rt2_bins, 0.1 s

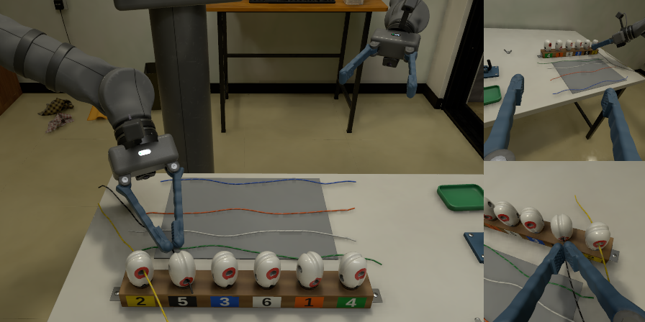R 677 -133 63, 75 13 -65, 17 -98 0, 0. L 444 334 161, 68 -68 -27, -71 -71 0, 124. Camera 1130 -154 520, -79 23 -57, 28 96 0

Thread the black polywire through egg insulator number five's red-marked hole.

0 128 128 128 128 128 128 252 128 128 128 128 128 128 0
